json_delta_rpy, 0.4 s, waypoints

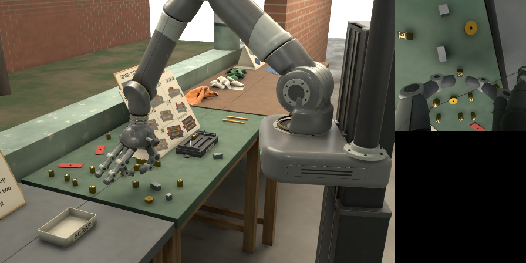R 557 -160 853, 7 8 -99, 69 72 10, 19, tips 0 -22 158, 30 124 157, 0 20 160, -30 125 157. Base. Camera 214 1041 1462, 11 -93 -35, -99 -12 0

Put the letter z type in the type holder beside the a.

{"arm": {"position": {"x": 6.5, "y": -1.3, "z": -16.0}, "rotation": {"roll": -0.2, "pitch": -0.4, "yaw": 2.5}, "thumb": {"thumb_x": 0.0, "thumb_y": -0.3, "thumb_z": 0.8}, "index": {"index_x": 0.0, "index_y": 0.1, "index_z": -0.1}, "middle": {"middle_x": 0.0, "middle_y": 0.1, "middle_z": -0.1}, "ring": {"ring_x": 0.0, "ring_y": -0.3, "ring_z": 0.3}}}
